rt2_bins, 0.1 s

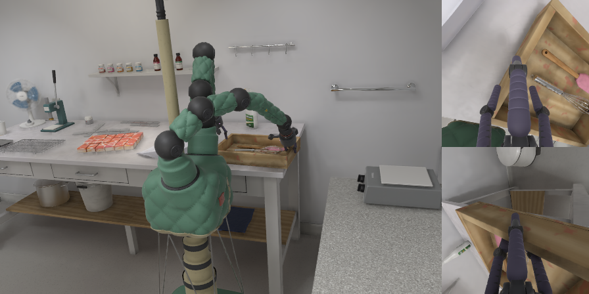R 390 486 943, 4 55 -83, 45 -75 -48, 28. L -14 493 1005, 3 38 -93, 55 76 33, 66. Camera 725 -1412 1677, -34 88 -34, 94 33 -8

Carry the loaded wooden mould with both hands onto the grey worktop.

0 128 128 128 128 128 128 208 128 128 128 128 128 128 90
